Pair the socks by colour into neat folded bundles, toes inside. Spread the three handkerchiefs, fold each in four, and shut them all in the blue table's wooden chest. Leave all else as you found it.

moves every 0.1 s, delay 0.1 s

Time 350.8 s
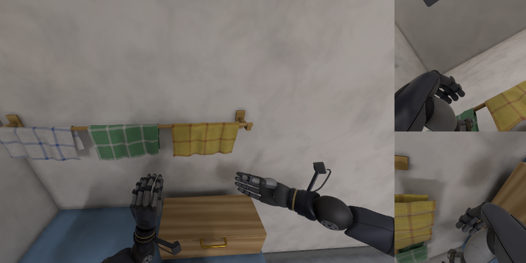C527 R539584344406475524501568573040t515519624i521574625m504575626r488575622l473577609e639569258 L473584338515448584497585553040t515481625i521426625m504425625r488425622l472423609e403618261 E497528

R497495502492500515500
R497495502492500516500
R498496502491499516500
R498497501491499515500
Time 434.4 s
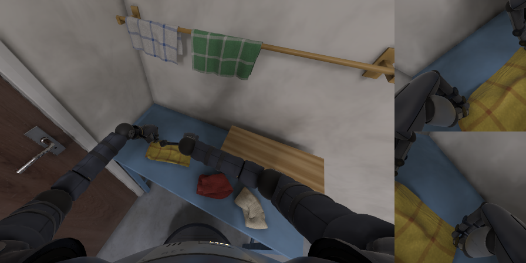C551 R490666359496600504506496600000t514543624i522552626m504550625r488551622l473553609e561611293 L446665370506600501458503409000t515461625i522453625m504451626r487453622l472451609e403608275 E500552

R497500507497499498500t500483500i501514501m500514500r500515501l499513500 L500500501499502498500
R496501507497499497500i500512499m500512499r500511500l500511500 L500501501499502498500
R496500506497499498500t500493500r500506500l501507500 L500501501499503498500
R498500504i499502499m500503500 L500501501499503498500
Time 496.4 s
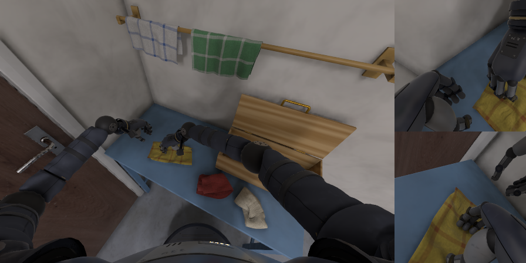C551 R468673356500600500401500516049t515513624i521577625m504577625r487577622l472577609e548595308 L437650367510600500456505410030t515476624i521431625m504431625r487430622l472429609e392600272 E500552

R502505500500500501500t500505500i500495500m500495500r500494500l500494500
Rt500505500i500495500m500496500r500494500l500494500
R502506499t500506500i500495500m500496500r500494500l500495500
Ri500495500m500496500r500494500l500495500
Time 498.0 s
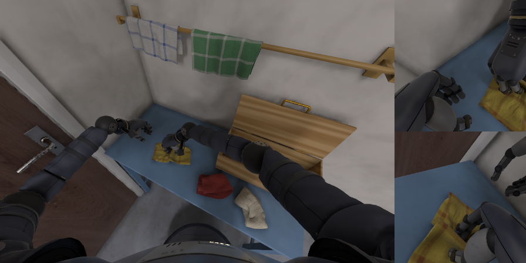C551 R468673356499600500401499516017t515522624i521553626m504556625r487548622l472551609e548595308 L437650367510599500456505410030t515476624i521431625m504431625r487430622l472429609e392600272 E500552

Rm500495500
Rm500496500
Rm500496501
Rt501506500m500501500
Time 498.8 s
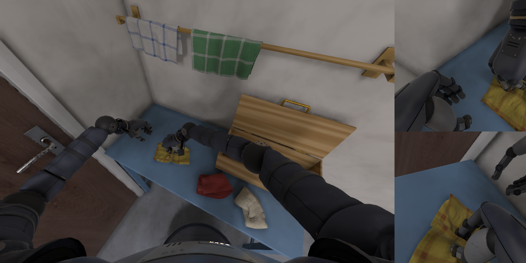C551 R468673356499600500401499516001t515531623i521545624m504548624r487547622l472549609e548595308 L437650367510600500456505410030t515476624i521431625m504431625r487430622l472429609e392600272 E500552

Rt502518495
Rt502518495i498491496m501495498
Rt502519495m501494498
R501505499
Rt502519494
R501506499
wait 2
R501505499
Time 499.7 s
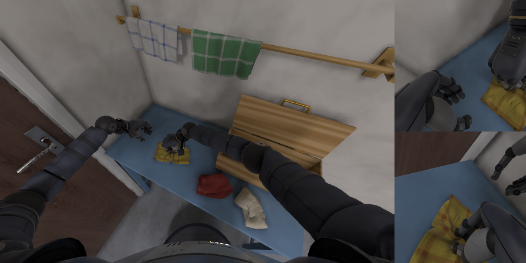C551 R468673356499600500401499516000t515532624i522546624m504547625r487547622l472549609e548595308 L437650367510600500456505410030t515476624i521431625m504431625r487430622l472429609e392600272 E500552

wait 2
R501506499499500501500
hold
R501505499
hold
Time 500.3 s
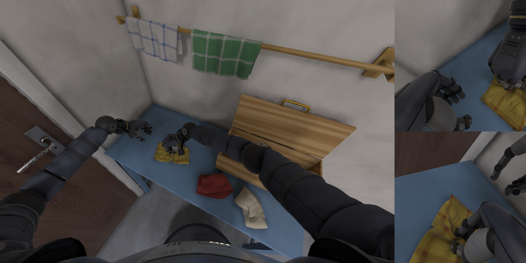C551 R468673356498600500401498516000t515532624i522546624m505547625r487547622l472549609e548596308 L437650367510600500456505410030t515476624i521431625m504431625r487430622l472429609e392600272 E500552

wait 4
R501506499
hold
hold
R500498500
R500496499
R500494500
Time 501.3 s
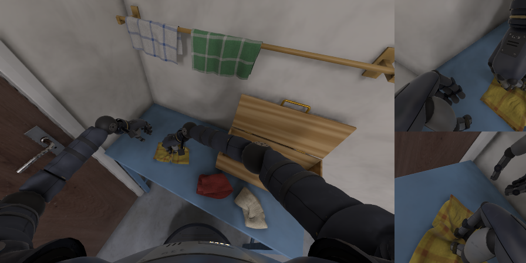C551 R468672356498600500401499516000t515532624i522546624m504547625r487547622l472549609e549595308 L437651366510599500456505410030t515476624i521431625m504431625r487430622l472429609e392600271 E500552

R500491499
R501488499
R501487500
R500485501
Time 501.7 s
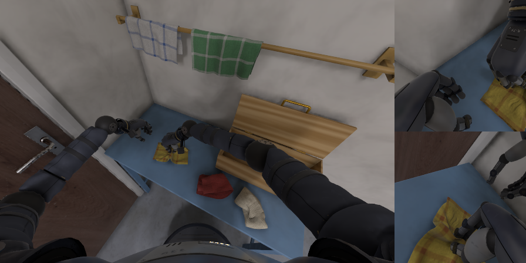C551 R468668356498600500401498516000t515533624i522546624m504547625r487547622l472549609e552594309 L437650367510599500456505410030t515476624i521431625m504431625r487430622l472429609e392600271 E500552

R500483500
R500481500
R500479500
R500477500
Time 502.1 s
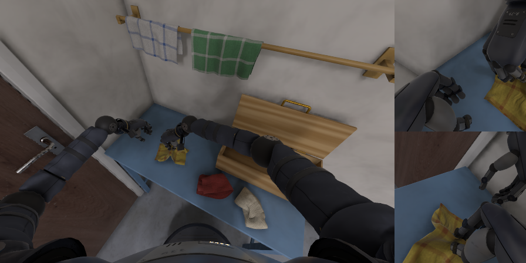C551 R468660356498600500401498516000t515533624i522546624m504547625r487547622l472549609e556590311 L437651366510599500456505410030t515476624i521431625m504431625r487430622l472429609e392600271 E500552

R501478500e509488507
R500477500e508487507
R500478499e507489506
R500478499
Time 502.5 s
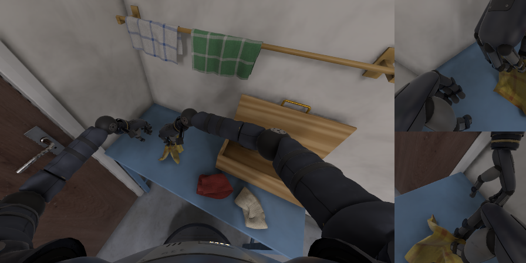C551 R468650356498600500401498516000t515533624i522546624m504547625r487547622l472549609e560585314 L437651366510599500456505410030t515476624i521431625m504431625r487430622l472429609e392600271 E500552

R500478500
R501478500
R501478500
R500480500
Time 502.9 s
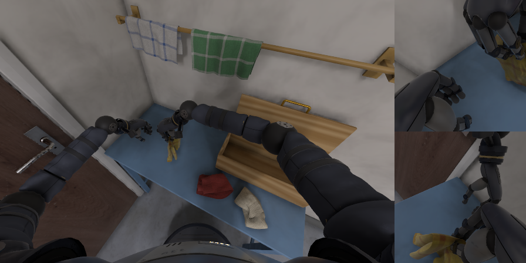C551 R468640356498600500401498516000t515533624i522546624m504547625r487547622l472549609e562581316 L437651366510599500456505410030t515476624i521431625m504431625r487430622l472429609e392600271 E500552

R499483500
R500490499
hold
R500500500
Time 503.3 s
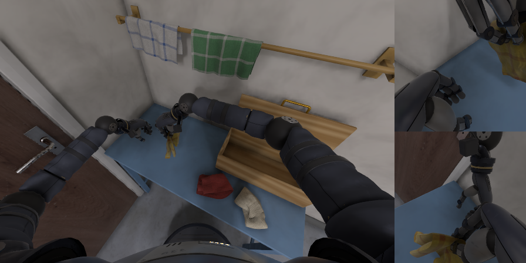C551 R468634356498600500401498516000t515533624i522546624m504547625r487547622l472549609e563579317 L437651366510599500456505410030t515476624i521431625m504431625r487430622l472429609e392600271 E500552

hold
R500500500
hold
hold
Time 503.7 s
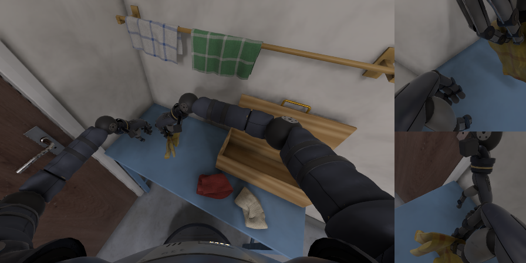C551 R468634356498600500401498516000t515533624i522546624m504547625r487547622l472549609e563579317 L437651366510599500456505410030t515476624i521431625m504431625r487430622l472429609e392600271 E500552

hold
R506494499
R512486498500502500500
R519478498500503500500
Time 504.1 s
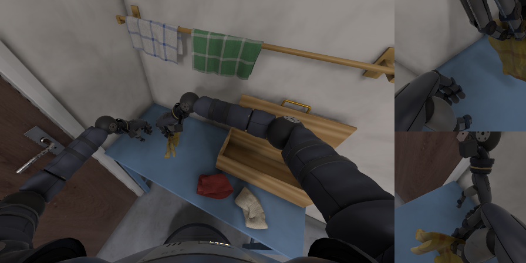C551 R471631355498600500401498517000t515533624i522546624m504547625r487547622l472549609e566578318 L437651366510599500456505410030t515476624i521431625m504431625r487430622l472429609e392600271 E500552

R524474497500504499500e528484502
R527474497500504499500e529483501
R528475497500504499500
R528478496500504499500
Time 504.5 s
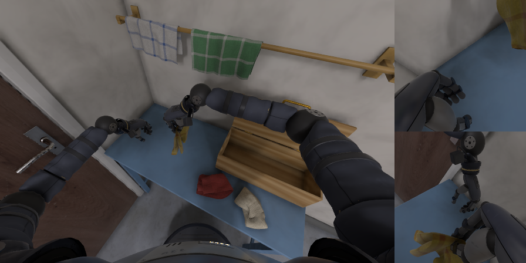C551 R482620354499600500403499523000t515533624i522546624m504547625r487547622l472549609e579571318 L437651366510599500456505410030t515476624i521431625m504431625r487430622l472429609e392600271 E500552

R528481496500504500500
R529486496500503500500
R530489496500503499500
R531491495499504499500
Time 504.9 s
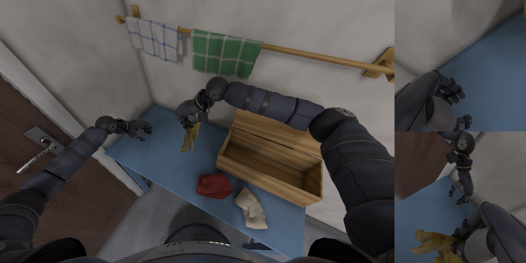C551 R495613353500600501404499528000t515533624i522546624m504547625r487547622l472549609e591568315 L437651366510599500456505410030t515476624i521431625m504431625r487430622l472429609e392600271 E500552

R532493495500503499500
R533495496500503499500e528492487
R534495496500504499500
R535495495500504499500
